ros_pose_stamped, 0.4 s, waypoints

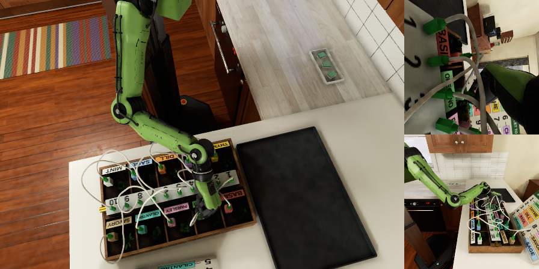R 475 -589 1038, -21 -61 -77, 94 -33 1, 0, tips 14 38 123, 16 59 125, 7 45 63, -10 43 56. Base. Camera 563 -703 1934, -21 38 -90, 90 44 -2
pose: {position: {x: 0.4754, y: -0.5891, z: 1.0378}, orientation: {x: 0.768, y: 0.541, z: -0.276, w: 0.202}}
gripper: {position: 0.0000}
thumb: {thumb_x: 0.0140, thumb_y: 0.0380, thumb_z: 0.1231}
index: {index_x: 0.0156, index_y: 0.0594, index_z: 0.1252}
middle: {middle_x: 0.0068, middle_y: 0.0451, middle_z: 0.0631}
ring: {ring_x: -0.0100, ring_y: 0.0428, ring_z: 0.0561}
base: {forward: 0.0000, left: 0.0000, turn_left: 0.000}

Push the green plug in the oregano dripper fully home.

pose: {position: {x: 0.4724, y: -0.5898, z: 1.0286}, orientation: {x: 0.769, y: 0.542, z: -0.279, w: 0.193}}
thumb: {thumb_x: 0.0190, thumb_y: 0.0643, thumb_z: 0.1111}
index: {index_x: 0.0219, index_y: 0.0303, index_z: 0.1110}
middle: {middle_x: 0.0067, middle_y: 0.0453, middle_z: 0.0636}
ring: {ring_x: -0.0100, ring_y: 0.0420, ring_z: 0.0567}
